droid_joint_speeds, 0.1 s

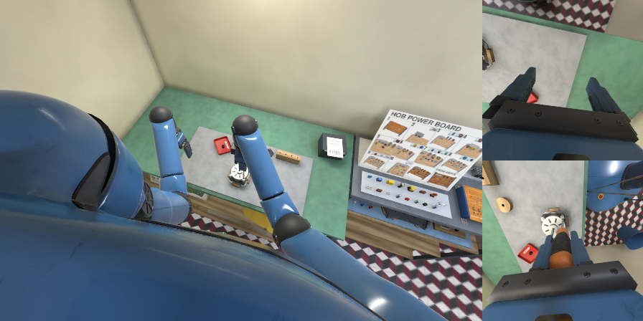R joints -48 31 79 0 -110 -54, 435 178 227, 0 -1 -100, -98 -20 0, 30. L joints 40 11 99 0 -110 -34, 401 480 165, 0 0 -100, -10 99 0, 94. Torso joints 803. Base. Head 25 60. Camera 91 29 912, 45 21 -87, 43 -90 0

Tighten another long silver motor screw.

[-0.01, 0.00, 0.01, -0.01, 0.02, -2.18, 0.74, 0.00, 0.00, -0.01, 0.00, 0.00, 0.00, 0.00, 0.000, 0.000, 0.000, 0.00, 0.00, 0.00]
